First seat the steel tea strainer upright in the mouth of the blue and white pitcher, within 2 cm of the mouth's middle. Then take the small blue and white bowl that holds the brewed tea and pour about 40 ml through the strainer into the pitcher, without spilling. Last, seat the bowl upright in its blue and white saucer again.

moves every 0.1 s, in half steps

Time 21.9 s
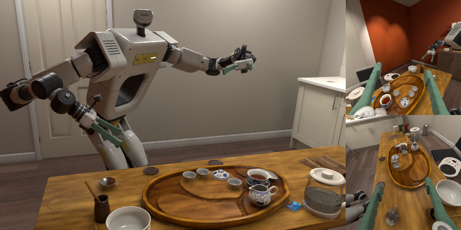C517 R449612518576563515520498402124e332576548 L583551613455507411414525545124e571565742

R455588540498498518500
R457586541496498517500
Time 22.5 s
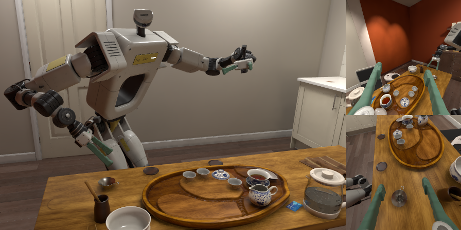C517 R435641531565575514522499402110e328579565 L583551613455507411414525545124e571565742

R460584536498500513500
R462576533498500513500
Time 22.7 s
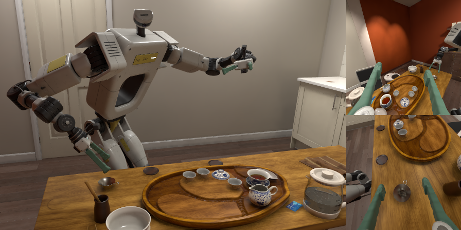C517 R430651535561578513522499402110e328581570 L583551613455507411414525545124e571565742

R471562526498500511500
R480544520499500509500
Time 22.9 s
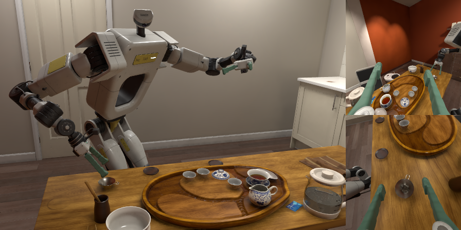C517 R427657538559580513522500402110e328582574 L583551613455507411414525545124e571565742

R489524510
hold
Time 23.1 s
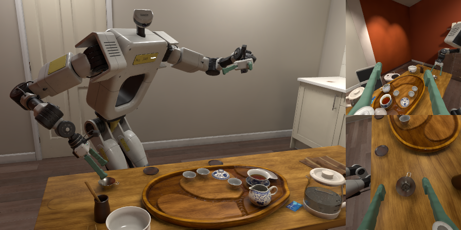C517 R426659539557581513522500402110e328583576 L583551613455507411414525545124e571565742

hold
hold
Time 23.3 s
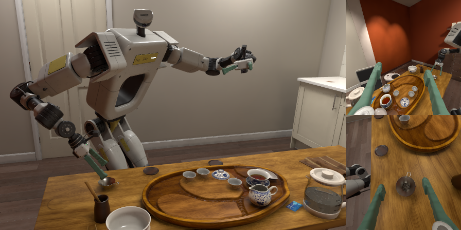C517 R427659539557581513522500402110e328583576 L583551613455507411414525545124e571565742

hold
R504518501
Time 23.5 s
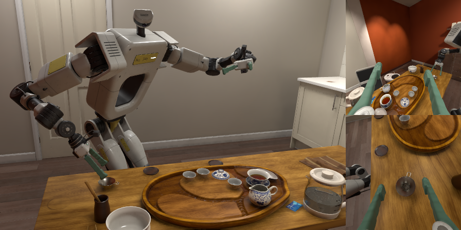C517 R427659539557581513522500402110e328583575 L583551613455507411414525545124e571565742

R509538501
R513548499
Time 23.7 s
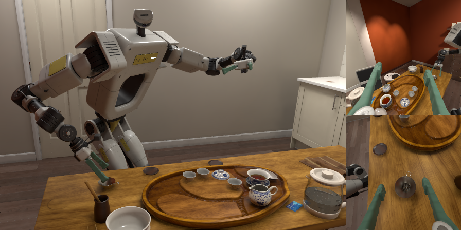C517 R428664539557581513522500402110e330585576 L583551613455507411414525545124e571565742

R512550500e522536507
R510546499
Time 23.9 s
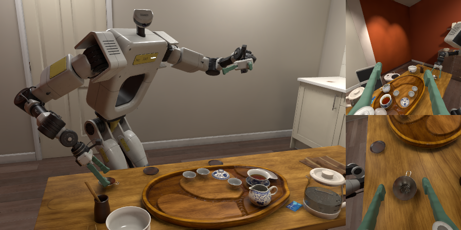C517 R429669539558581513522500402110e332589576 L583551613455507411414525545124e571565742

R509538501
R506524499
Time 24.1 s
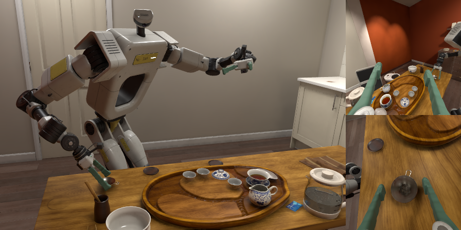C517 R430673539557581513522500402110e334592576 L583551613455507411414525545124e571565742

R503514499
hold
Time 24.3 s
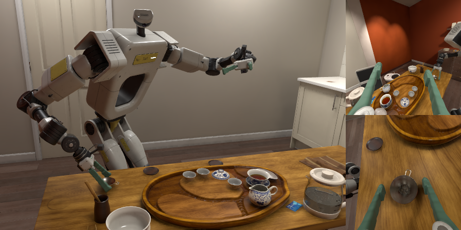C517 R430674538557581513522500402110e335593576 L583551613455507411414525545124e571565742

hold
R500500500500500500460
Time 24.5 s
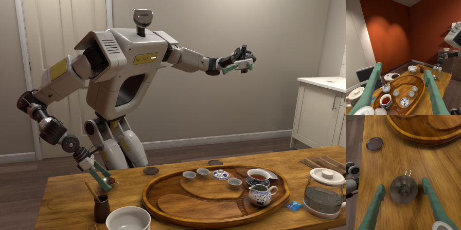C517 R430674538557581513522500402110e335593576 L583551613455507411414525545124e571565742

R500500500500500500460
R500500500500500500460
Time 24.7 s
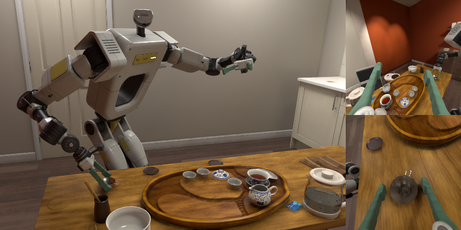C517 R430674538557581513522500402099e335593576 L583551613455507411414525545124e571565742

R500500500500500500460
R500500500500500500470
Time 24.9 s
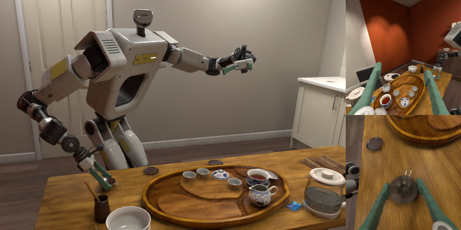C517 R430674538557581513522500402075e335593576 L583551613455507411414525545124e571565742

hold
hold
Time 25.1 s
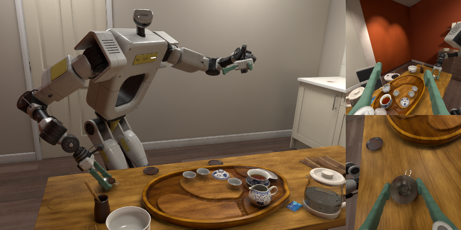C517 R430674538557581513522500402074e335593576 L583551613455507411414525545124e571565742

hold
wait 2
R503476499
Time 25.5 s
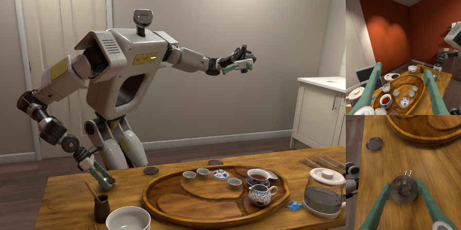C517 R430674538557581513522500402074e335593576 L583551613455507411414525545124e571565742

R507452500
R516436498
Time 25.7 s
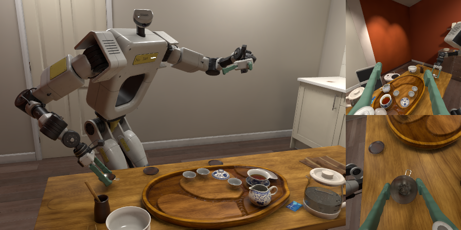C517 R431668538557581513522500402074e333590575 L583551613455507411414525545124e571565742

R530428494501502498500
R554436490501506498500e509506456
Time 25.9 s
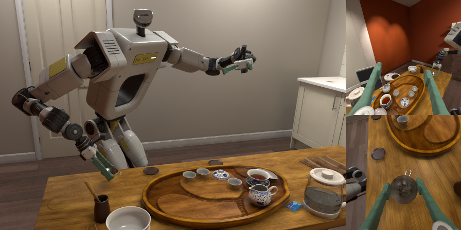C517 R435660538557581512521500402074e332588571 L582551613455507411414525545124e571565742

R575454487500510500500
R593470482500512500500
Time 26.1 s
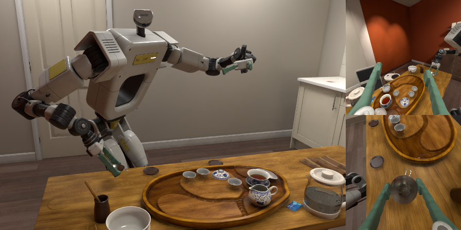C517 R442656536558581510517500402074e335591565 L582551613455507411414525545124e571565742

R603480481501514498500
R606486481501514498500
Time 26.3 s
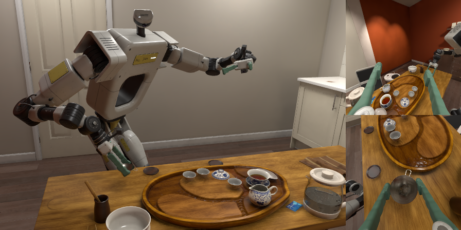C517 R456654534558581507511500401074e341596556 L582551613455507411414525545124e571565742

R606484481498514499500e580546418
R607484479498514499500e584528404
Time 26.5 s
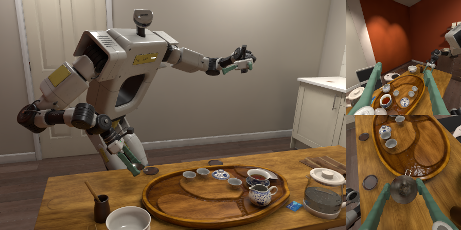C517 R468652531559581503505500400074e350601546 L582551613455507411414525545124e571565742

R606486481500514500500e579494382
R593488482500512500500e574474386
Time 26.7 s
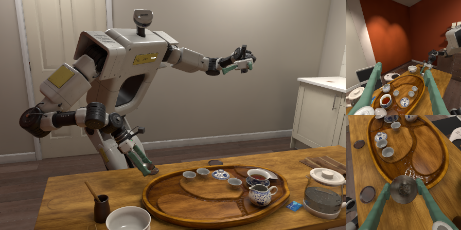C517 R479651529558581500500499400074e359600533 L583551613455507411414525545124e571565742

R582490484501512498500e573478409
R578492486501510498500e578500439
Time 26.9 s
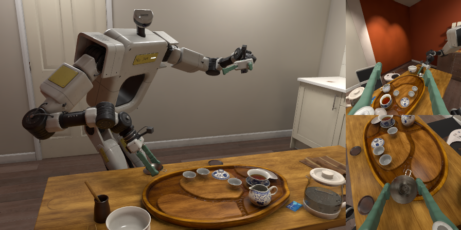C517 R488650527559581497496500400074e367598523 L583551613455507411414525545124e571565742

R578492486501510498500
R578492486500510500500
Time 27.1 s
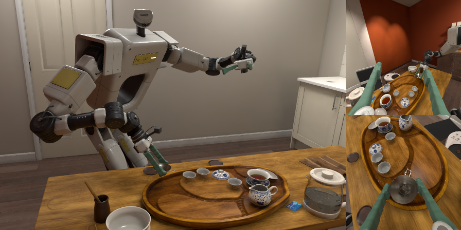C517 R497649526559581495492500400074e377600518 L582551613455507411414525545124e571565742

R581494486500510500500
R589492484500510500500
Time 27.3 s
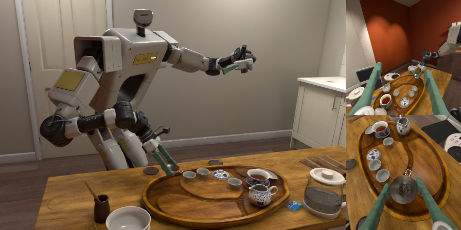C517 R506648524559581493488500401074e387603516 L583551613455507411414525545124e571565742

R596492484500512500500
R602492483500512500500
